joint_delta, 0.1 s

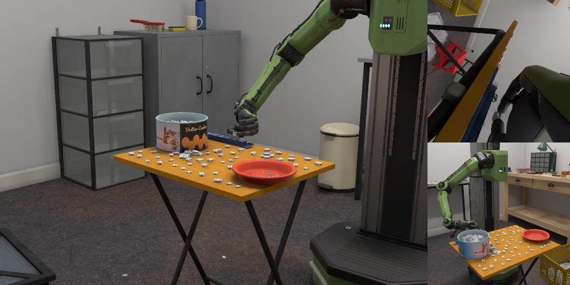R joints -36 51 76 58 -47, 349 -417 40, 99 -7 -9, 7 100 2, 4, tips 18 33 106, 18 59 108, 6 44 65, -10 43 57. Torso joints 545. Base. Camera 1784 603 444, -77 -59 -24, -61 79 1

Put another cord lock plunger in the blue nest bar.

R498504502501503496t500503498i500496498m500500501r500500500 T495 B500500500
